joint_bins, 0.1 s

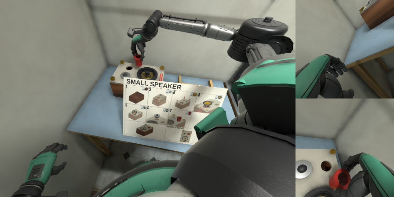R joints 95 65 -94 89 73 -53 28, 596 -355 223, -1 -1 -100, 100 5 -1, 46, tips 15 16 124, 24 77 125, 6 77 125, -10 43 56, -22 42 51. L joints -31 35 -8 128 14 -23 10, 370 167 39, 39 -15 -91, -84 35 -41, 46, tips 15 -17 124, 21 -77 125, 4 -77 125, -13 -77 121, -27 -79 109. Torso joints 299. Base. Head -35 48. Camera 96 -56 571, 49 -38 -78, -57 -82 3

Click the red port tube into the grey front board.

126 120 129 120 130 131 125 84 128 128 128 128 128 128 128 128 128 128 128 128 128 128 128 128 128 128 128 128 128 128 122 128 128 128 128 128 128 128 128 128 128 128 128 128 128 128 128 128 128 128 128 128
